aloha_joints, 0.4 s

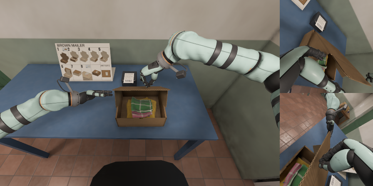R joints 74 53 -60 108 116 -71 3, 423 -45 349, 4 0 -100, 11 99 0, 0, tips 13 34 104, 18 42 105, 3 41 105. L joints 23 67 -37 119 -90 32 -96, 413 134 304, -3 -100 0, -71 2 70, 81, tips 13 11 103, 18 -89 104, 3 -90 105. Torso joints 374. Base. Head -2 49. Camera 82 -1 702, 64 -2 -77, -3 -100 0
[0.404, 1.173, -0.640, 2.082, -1.569, 0.554, -1.684, 1.00, 0.013, 0.011, 0.103, 0.018, -0.089, 0.104, 0.003, -0.090, 0.105, 1.295, 0.919, -1.052, 1.891, 2.023, -1.234, 0.058, 0.00, 0.013, 0.034, 0.104, 0.018, 0.042, 0.105, 0.003, 0.041, 0.105, 0.374, 0.000, 0.000, 0.000, -0.029, 0.851]

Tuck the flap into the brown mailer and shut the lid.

[0.408, 1.171, -0.646, 2.085, -1.581, 0.550, -1.669, 1.00, 0.013, 0.011, 0.103, 0.018, -0.089, 0.104, 0.003, -0.090, 0.105, 1.295, 0.917, -1.053, 1.885, 2.027, -1.236, 0.055, 0.00, 0.013, 0.037, 0.103, 0.017, 0.039, 0.105, 0.003, 0.040, 0.105, 0.374, 0.000, 0.000, 0.000, -0.028, 0.849]
